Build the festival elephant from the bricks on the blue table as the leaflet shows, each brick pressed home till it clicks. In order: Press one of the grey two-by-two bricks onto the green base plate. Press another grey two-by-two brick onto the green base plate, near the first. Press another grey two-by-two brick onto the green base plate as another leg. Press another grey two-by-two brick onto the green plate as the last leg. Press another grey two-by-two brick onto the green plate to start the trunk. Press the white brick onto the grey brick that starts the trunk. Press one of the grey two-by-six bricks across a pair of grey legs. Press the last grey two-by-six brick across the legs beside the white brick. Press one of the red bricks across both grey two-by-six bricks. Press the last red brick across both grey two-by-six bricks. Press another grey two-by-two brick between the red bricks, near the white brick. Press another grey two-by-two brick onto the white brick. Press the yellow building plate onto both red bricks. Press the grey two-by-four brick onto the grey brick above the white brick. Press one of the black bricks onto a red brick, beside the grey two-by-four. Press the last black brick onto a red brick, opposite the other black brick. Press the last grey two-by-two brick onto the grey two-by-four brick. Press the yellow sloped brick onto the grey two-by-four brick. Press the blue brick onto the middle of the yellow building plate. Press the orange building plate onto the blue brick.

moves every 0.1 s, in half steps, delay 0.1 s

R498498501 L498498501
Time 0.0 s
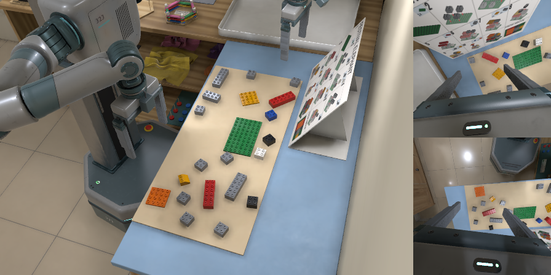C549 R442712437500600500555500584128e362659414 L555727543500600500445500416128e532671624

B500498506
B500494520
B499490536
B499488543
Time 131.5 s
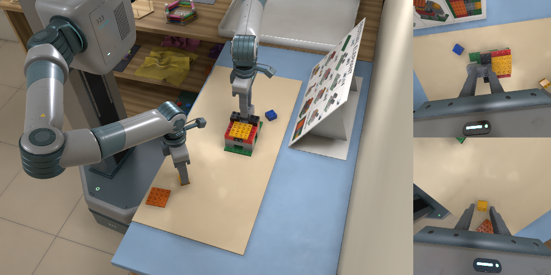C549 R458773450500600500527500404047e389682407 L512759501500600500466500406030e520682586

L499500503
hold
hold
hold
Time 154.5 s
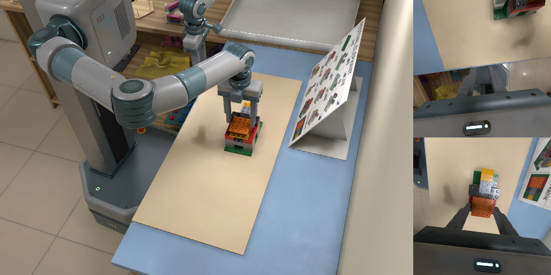C549 R507752487500600500594500467070e439672435 L474749547500600500466500406038e524673614

R445422473500500500540
R426444460500500500540e436466453
R411462453500500500518
R408466451
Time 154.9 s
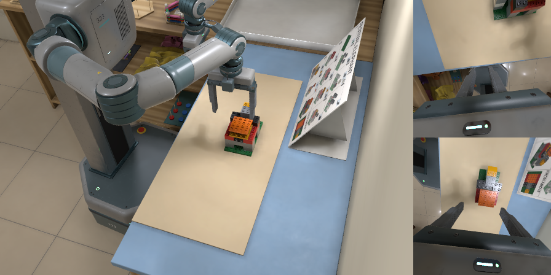C549 R499740483501600500594499467110e432667430 L474749547500600500466500406038e524673614

R406468452
R411470453
R436478468
hold
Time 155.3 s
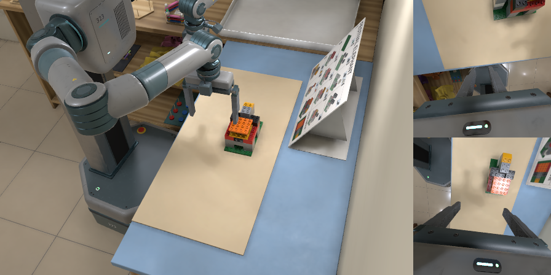C549 R484735474501600500594499467128e417664421 L474749547500600500466500406038e524673614

R489496496
hold
hold
hold
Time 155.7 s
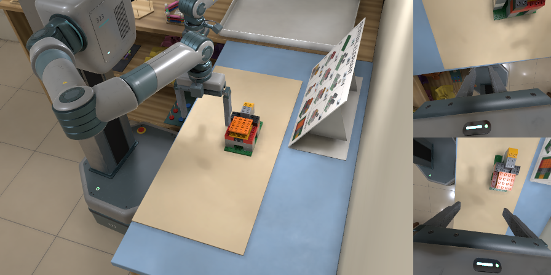C549 R480733472501600500594499467128e414664419 L474749547500600500466500406038e524673614

hold
hold
R496498502
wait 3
L498498501500500500540
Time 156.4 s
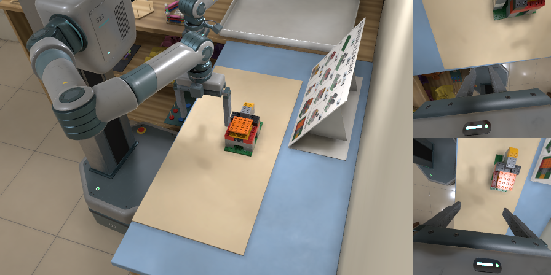C549 R480733472500600500594500467128e413664419 L474749546500600500466500406038e524673614

L498500501500500500540
L498500501500500500540
L499500503500500500540
L499498503500500500540
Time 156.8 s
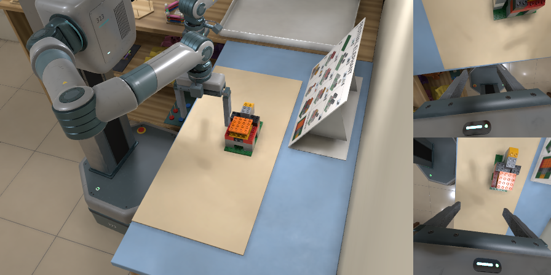C549 R480733472500600500594500467128e413664419 L474749546500600500466500406102e524673614

L499498503500500500511
hold
hold
hold
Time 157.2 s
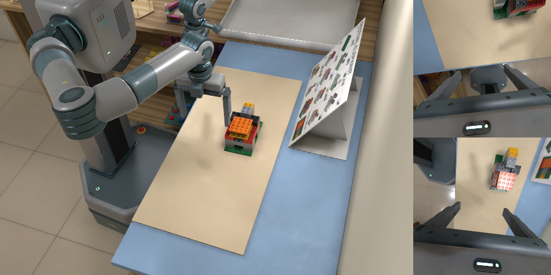C549 R480733472500600500594500467128e413664419 L474749547500600500466500406128e524673614

L498498501
hold
hold
hold
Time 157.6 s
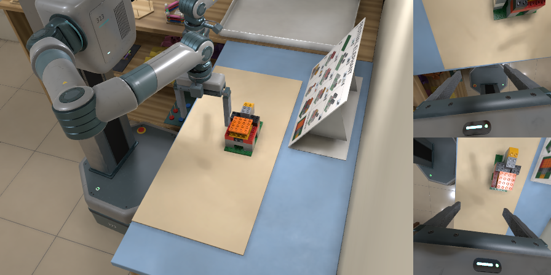C549 R480733472500600500594500467128e413664419 L474749547500600500466500406128e524673614

hold
hold
hold
hold
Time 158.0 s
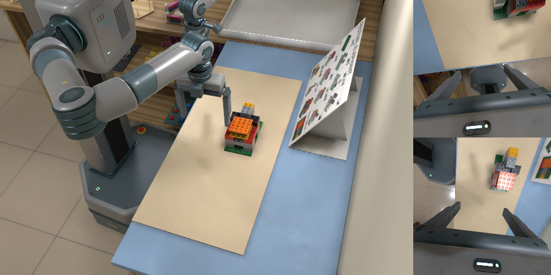C549 R480733472500600500594500467128e413664419 L474749546500600500466500406128e524673614

done
